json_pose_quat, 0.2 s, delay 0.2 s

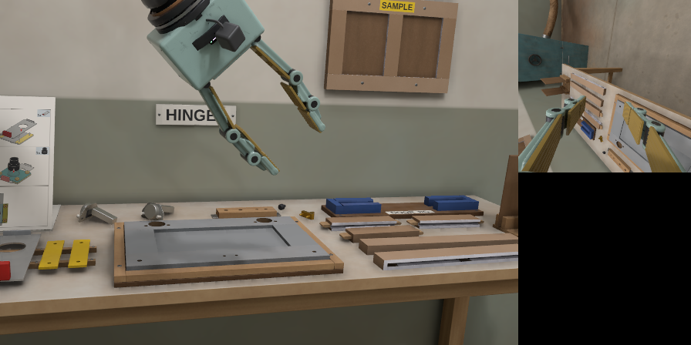R 312 -664 259, 21 -67 -71, -1 73 -69, 82. Camera -433 -416 377, 94 -26 -21, -26 -97 5
{"arm": {"position": [0.312, -0.664, 0.259], "rotation": [0.098, -0.044, 0.924, -0.367], "gripper": 0.082}}

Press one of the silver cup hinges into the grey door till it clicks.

{"arm": {"position": [0.427, -0.638, 0.232], "rotation": [0.065, -0.285, 0.870, -0.397]}}
